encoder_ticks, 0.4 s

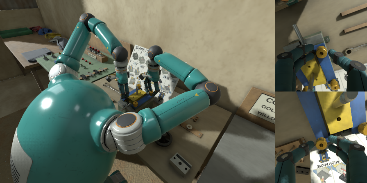R joints 117 51 -62 110 -77 101 -166, 430 -56 962, 0 0 -100, 29 96 0, 31, tips 0 -24 145, 12 24 147, -12 24 147. L joints 154 56 -95 133 -58 69 167, 298 47 962, -1 0 -100, 37 93 -1, 31, tips 0 25 145, 12 -24 146, -12 -24 146. Torso joints 377. Base. Camera -96 -437 1453, 58 54 -61, 69 -72 2
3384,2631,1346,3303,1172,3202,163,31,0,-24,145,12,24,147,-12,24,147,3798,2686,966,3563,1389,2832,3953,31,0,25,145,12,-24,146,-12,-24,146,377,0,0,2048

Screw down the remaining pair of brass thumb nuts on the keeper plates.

3384,2632,1347,3306,1167,3200,161,13,0,-15,146,12,13,147,-12,13,147,3797,2686,965,3564,1383,2833,3950,15,0,16,145,12,-15,147,-12,-15,146,377,0,0,2048
